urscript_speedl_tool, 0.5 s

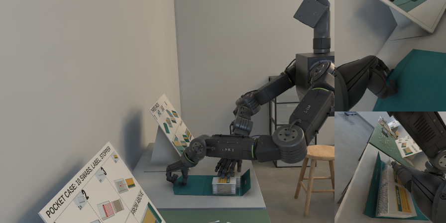R 215 514 1264, -8 99 -12, -53 -14 -83, 26, tips 47 87 62, 22 122 80, 4 129 86, -15 122 82, -34 103 71. L -3 531 1265, -12 99 1, 85 11 -52, 7, tips 14 -25 90, 15 -54 92, 5 -36 62, -8 -33 55, -18 -33 50. Base. Camera 532, -1 19 98, 100 7 0

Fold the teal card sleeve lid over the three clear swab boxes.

speedl(in_tool([0.000, 0.000, 0.000, 0.00, 0.00, 0.00]), a=5) # right
rq_move(222) # right
set_thumb([0.000, 0.000, 0.000]) # right
set_index([0.000, 0.000, 0.000]) # right
set_middle([0.000, 0.000, 0.000]) # right
set_ring([0.000, 0.000, 0.000]) # right
set_little([0.000, 0.000, 0.000]) # right
speedl(in_tool([0.003, 0.012, 0.004, -0.17, -0.01, 0.01]), a=5) # left
rq_move(231) # left
set_thumb([0.002, 0.000, 0.001]) # left
set_index([0.000, 0.000, 0.000]) # left
set_middle([0.000, 0.000, 0.000]) # left
set_ring([0.000, 0.000, 0.000]) # left
set_little([0.000, 0.000, 0.000]) # left
set_base([0.000, 0.000, 0.000])
